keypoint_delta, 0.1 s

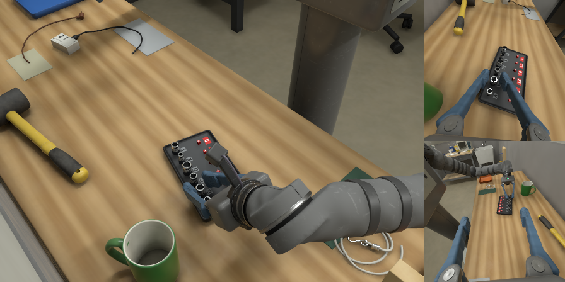R -174 363 764, 58 45 -68, -76 -1 -65, 124. L -40 593 432, -50 59 63, 79 0 62, 26. Camera 634, -2 74 67, 100 3 0

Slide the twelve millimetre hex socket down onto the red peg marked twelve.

R500500500 L500503500499500500499500500
